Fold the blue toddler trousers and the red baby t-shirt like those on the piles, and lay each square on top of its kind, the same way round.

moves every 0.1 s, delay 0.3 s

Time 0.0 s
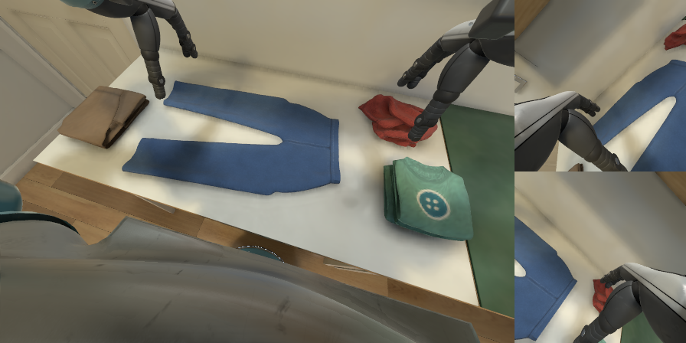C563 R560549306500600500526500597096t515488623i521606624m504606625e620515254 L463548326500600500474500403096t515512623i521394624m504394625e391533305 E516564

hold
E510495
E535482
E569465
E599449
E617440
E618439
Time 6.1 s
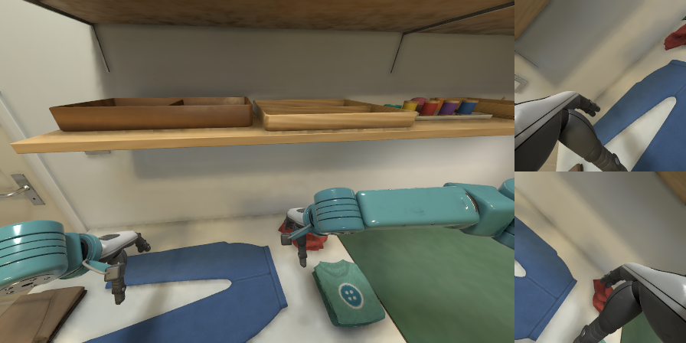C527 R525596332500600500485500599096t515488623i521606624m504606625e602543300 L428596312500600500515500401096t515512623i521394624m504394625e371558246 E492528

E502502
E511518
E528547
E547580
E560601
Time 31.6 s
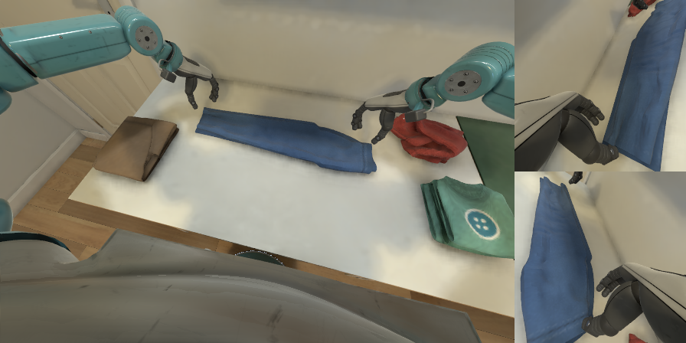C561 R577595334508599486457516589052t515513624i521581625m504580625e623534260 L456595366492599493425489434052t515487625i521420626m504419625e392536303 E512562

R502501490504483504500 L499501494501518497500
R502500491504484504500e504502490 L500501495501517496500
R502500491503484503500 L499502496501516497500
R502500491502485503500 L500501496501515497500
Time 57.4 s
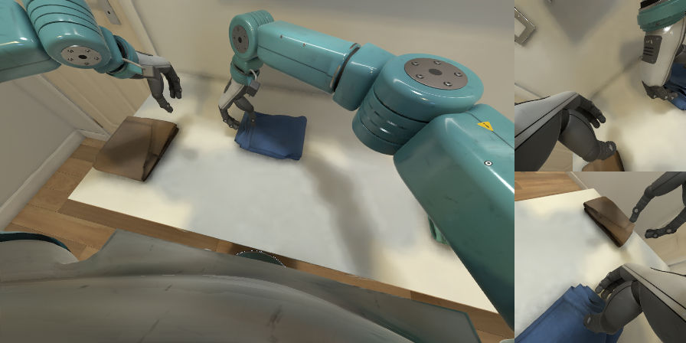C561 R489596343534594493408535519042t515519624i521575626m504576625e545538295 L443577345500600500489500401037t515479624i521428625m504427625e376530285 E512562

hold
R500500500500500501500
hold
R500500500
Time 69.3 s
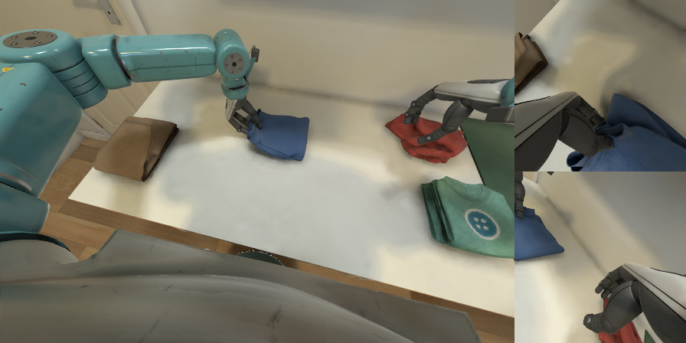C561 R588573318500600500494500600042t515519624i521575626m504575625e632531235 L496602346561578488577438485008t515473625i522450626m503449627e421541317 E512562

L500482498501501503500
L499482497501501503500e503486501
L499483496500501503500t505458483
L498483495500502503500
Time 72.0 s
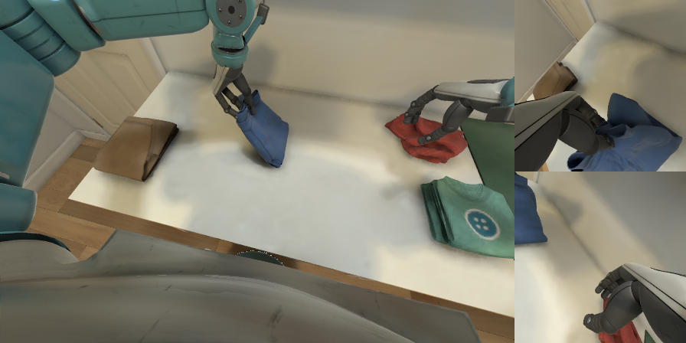C561 R588573318500600500494500600042t515519624i521575626m504575625e632531235 L491579338546588486583452473008t515472626i521449626m502449627e422527317 E512562

L488490489501505502500e489488495
L487490490501506502500e489484494
L487490490501506502500e488484493
L487490490501507502500e489487493
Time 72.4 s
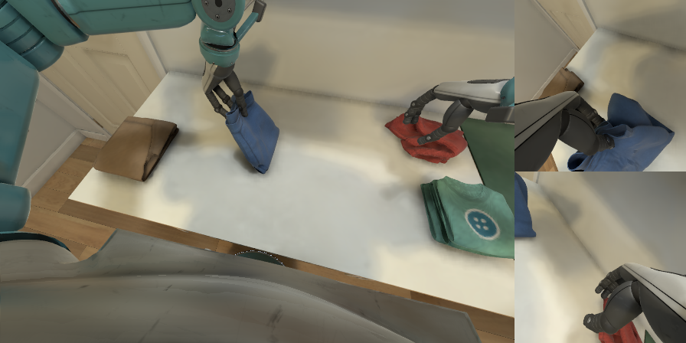C561 R588573318500600500494500600042t515519624i521575626m504575625e632531235 L486576333541590483583456467008t515472626i521449626m502449627e418525316 E512562

L486490490500507502500e488491493
L485490490500507502500e486495493
L485490491500508501500
L484490491500509501500
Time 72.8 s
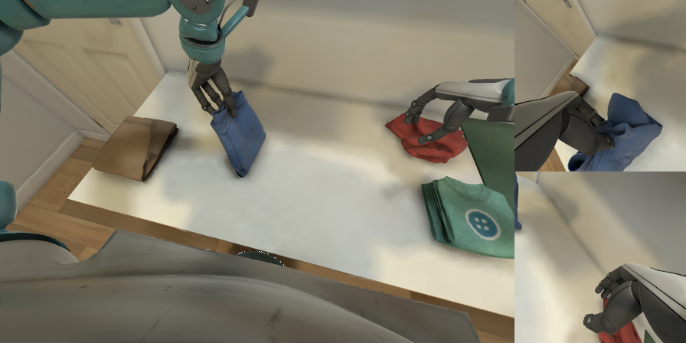C561 R588572318500600500494500600042t515519624i521575626m504575625e632531235 L480571329537591481581459458008t516472626i521449626m502449627e413518313 E512562

L483489491501509501500e483491489
L482489491501510501500e482489487
L482489491500510501500e481492486
L481488492500511501500e479496486
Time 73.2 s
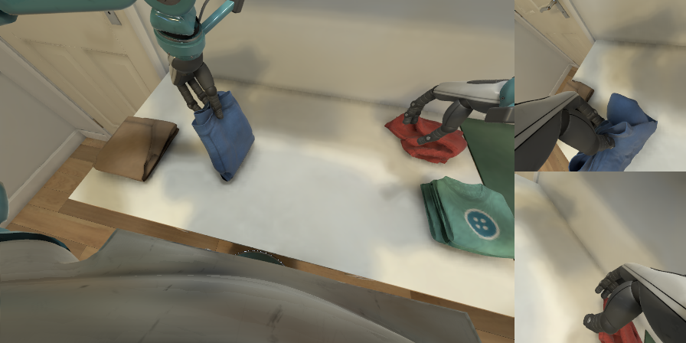C561 R588573318500600500494500600042t515519624i521575626m504575625e632531235 L473568325533592478576460449008t516472626i521449626m502449627e407517310 E512562

L480489492500511501500
L480489492500511501500
L480489493500512500500
L479490494500512500500
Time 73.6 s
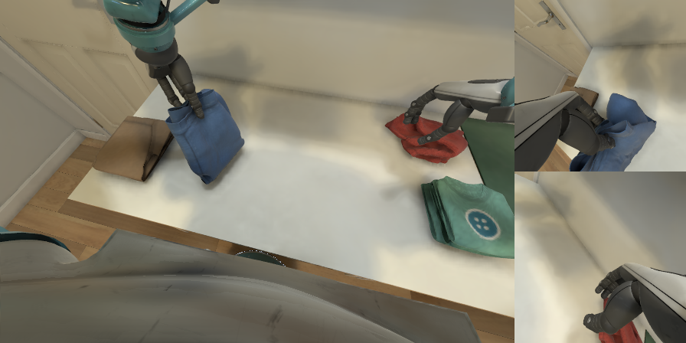C561 R588572318500600500494500600042t515519624i521575626m504575625e632531234 L465563320528592474568462437008t517472626i521449626m502449627e399513304 E512562

L478491494500512500500
L479491495500512500500
L479491496500512500500
L479492497500512500500
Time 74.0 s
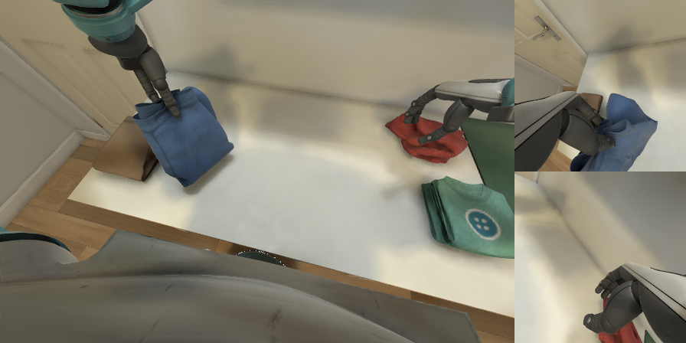C561 R588572318500600500494500600042t515519624i521575626m504575625e632531234 L456558317523593470556462427008t517472626i521449626m502450627e390514297 E512562

L479493497500512501500
L480493497500512501500
L481493498500512500500
L481494498500512500500
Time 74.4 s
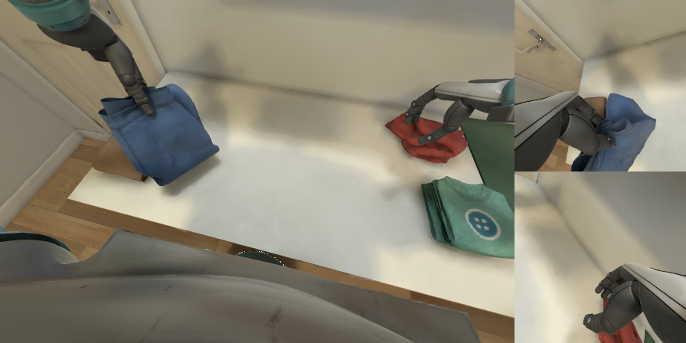C561 R588572318500600500494500600042t515519624i521575626m504575625e632531234 L447555315517593467542462418007t518472626i521449626m503450627e382517290 E512562

L481494498500511500500
L481494499500511500500
L481495500500510500500
L482496500500510500500
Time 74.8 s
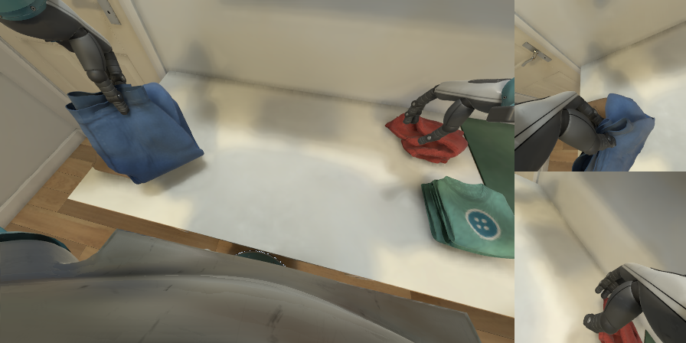C561 R588572318500600500494500600042t515519624i521575626m504575625e632531235 L438552314511593464528463411007t518472626i521449626m503450626e377521283 E512562

L482497500500510500500
L483497500500509500500
L483498501500509500500
L483498502499508500500
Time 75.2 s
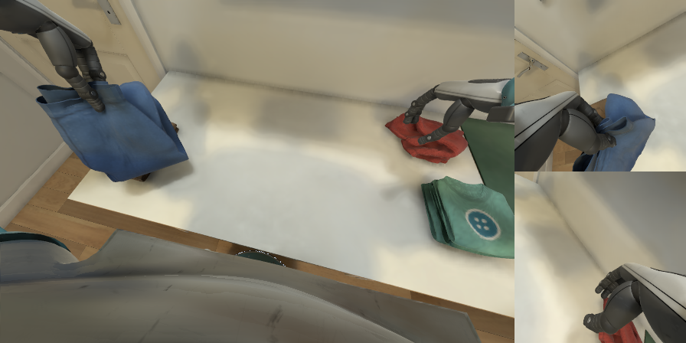C561 R588572318500600500494500600042t515519624i521575626m504575625e632531235 L430551314506593463514463408007t519472626i521449626m503451626e373524276 E512562

L483499503499508500500
L483500503500508500500
L483501503500507500500
L483500503499506500500
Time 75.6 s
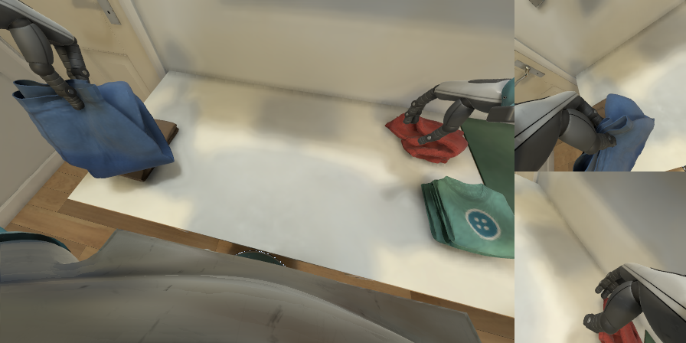C561 R588572318500600500494500600042t515519624i521575626m504575625e632531235 L423550314501593462502462407007t519472626i521449626m503451626e370527271 E512562

L483500503499506501500
L483501503499506501500
L483501503499506500500
L483501503498506500500
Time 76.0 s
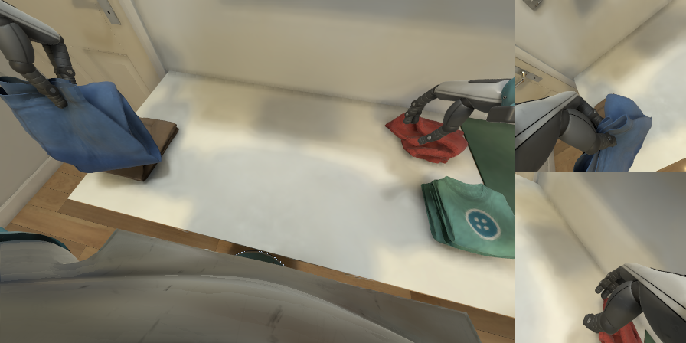C561 R588572318500600500494500600042t515519624i521575626m504575625e632531235 L415550316497592462493462408007t520472626i521449626m503451626e368529267 E512562

L484502504498506500500
L486502503499505501500
L492501502
L497500500500501500500
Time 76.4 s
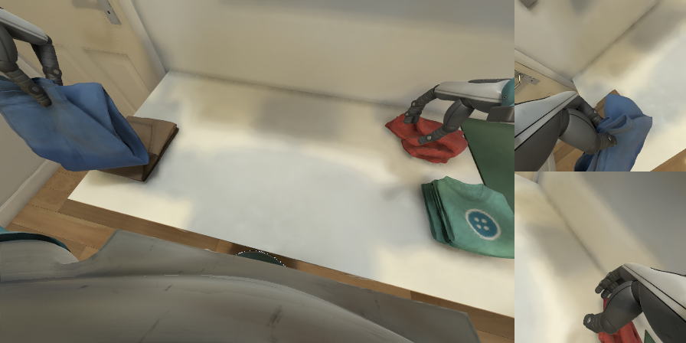C561 R588572318500600500494500600042t515519624i521575626m504575625e633531235 L408551317494592460485460410006t520472626i521449626m503451626e368531265 E512562

L500499500
hold
hold
hold
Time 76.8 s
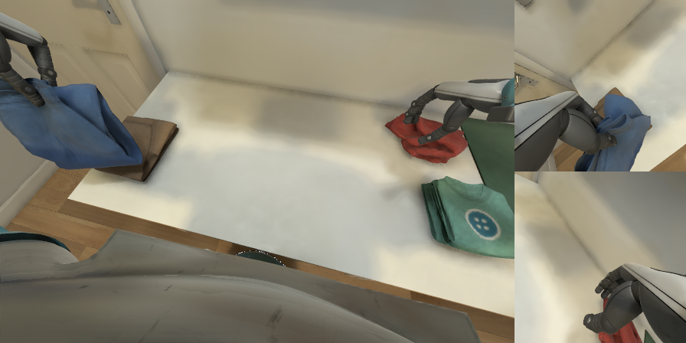C561 R588572318500600500494500600042t515519624i521575626m504575625e632531235 L405551317492591460482459410006t520472626i521449626m503451626e367531264 E512562

hold
hold
hold
hold
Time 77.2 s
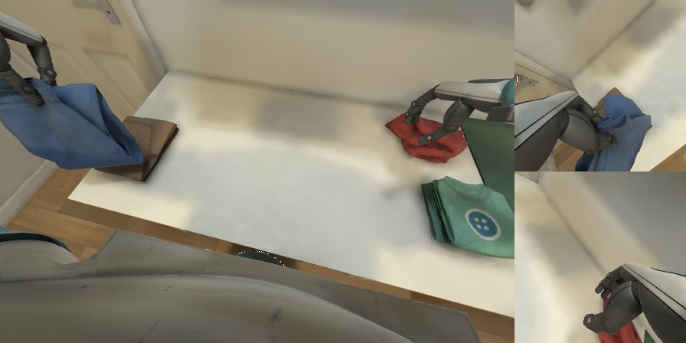C561 R588572318500600500494500600042t515519624i521575626m504575625e632531235 L405551317492591460482459410006t520472626i521449626m503451626e367531264 E512562

hold
hold
hold
hold
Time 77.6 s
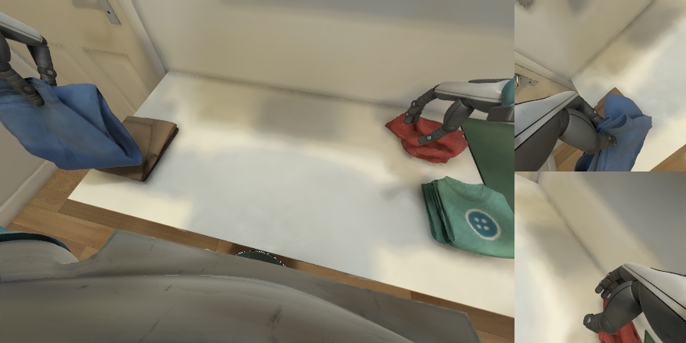C561 R588572318500600500494500600042t515519624i521575626m504575625e632531235 L405551317492591460482459410006t520472626i521449626m503451626e367531264 E512562

hold
hold
hold
hold
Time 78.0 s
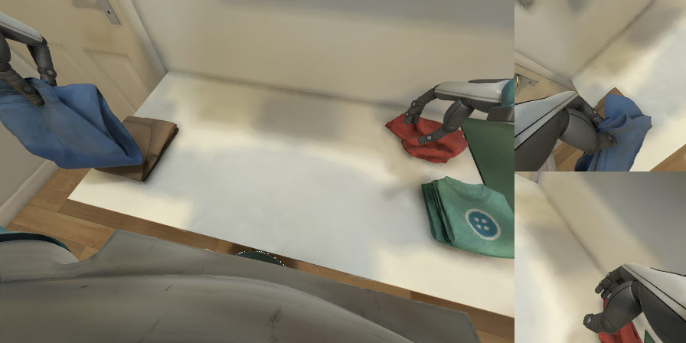C561 R588572318500600500494500600042t515519624i521575626m504575625e632531235 L405551317492591460482459410006t520472626i521449626m503451626e367531264 E512562

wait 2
L501500500500502500500
L502501500500504500500
L502502500500505500500
L502502500500505500500
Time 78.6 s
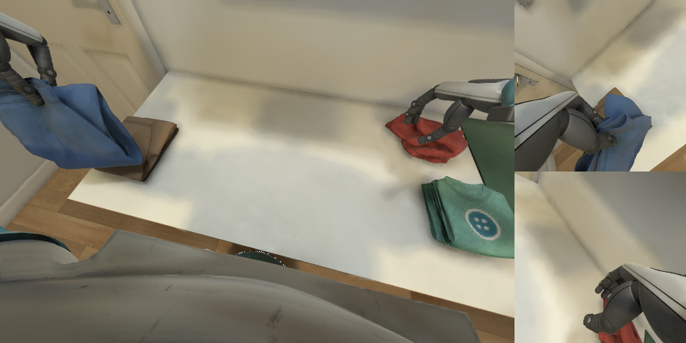C561 R588572318500600500494500600042t515519624i521575626m504575625e632531235 L405551317492591460482459410006t520472626i521449626m503451626e367531264 E512562

L502504499500506500500
L502506499500506500500
L502507500499506500500
L502508500499506500500
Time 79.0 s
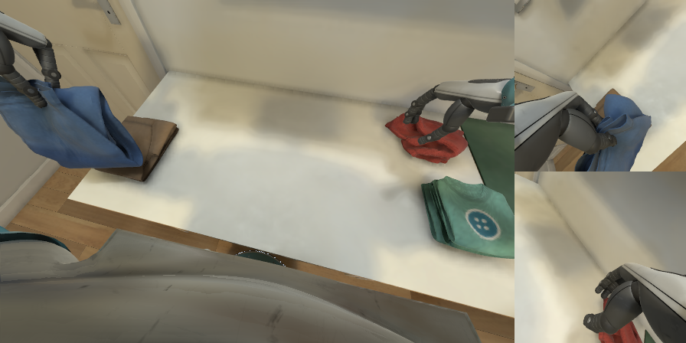C561 R588572318500600500494500600042t515519624i521575626m504575625e632531235 L406552317489592461475460412006t521471626i521448626m503452626e367531264 E512562

L502510501500506500500
L502511500500505500500
L501511501500503499500
L501512501500503499500
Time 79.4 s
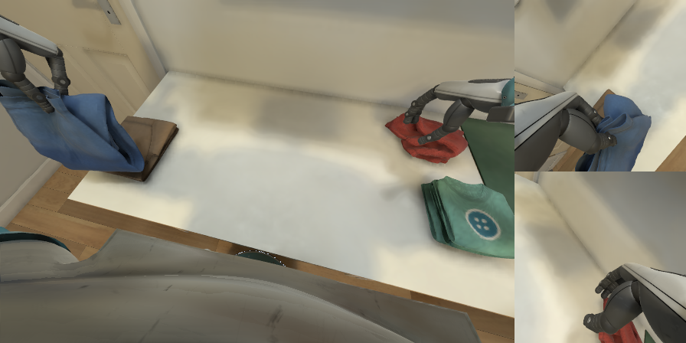C561 R588572318500600500494500600042t515519624i521575626m504575625e632531234 L406555317485591462468459415006t521471626i521448626m503452626e367532263 E512562

L501512501
L501511501500502500500
L500506501
L500502500
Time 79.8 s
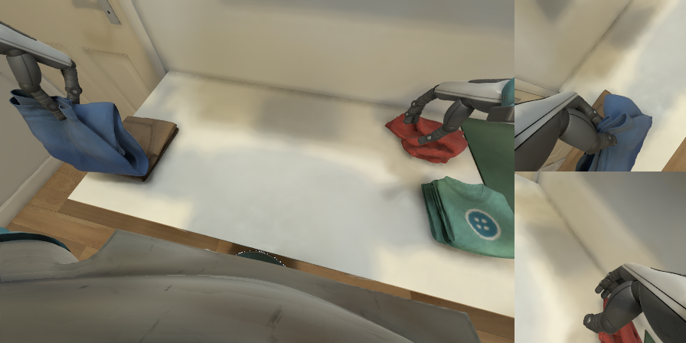C561 R588572318500600500494500600042t515519624i521575626m504575625e632531235 L407560318484591463463459416006t521471626i521448626m503452626e367533262 E512562

hold
hold
hold
hold
L501500505499500501500
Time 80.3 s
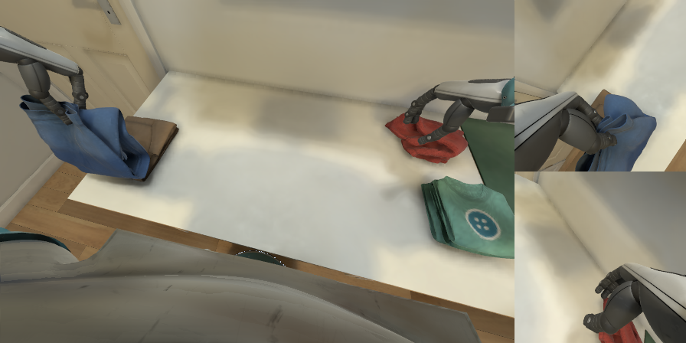C561 R588572318500600500494500600042t515519624i521575626m504575625e632531235 L407563318483591463462460417006t521471626i521448626m503452626e366533261 E512562

L502502510498500501500
L503503512498500501500
L503504512498499501500
L503505513497499502500
L503506514497499502500
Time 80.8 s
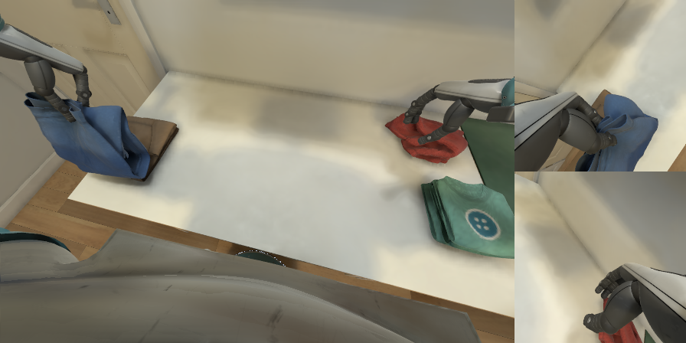C561 R588572318500600500494500600042t515519624i521575626m504575625e632531234 L407563321483591461463458417006t521471626i521448626m503452626e367532263 E512562

L503507515497499501500
L503508515497499501500
L503510515497499502500
L503513516496498502500e507494517
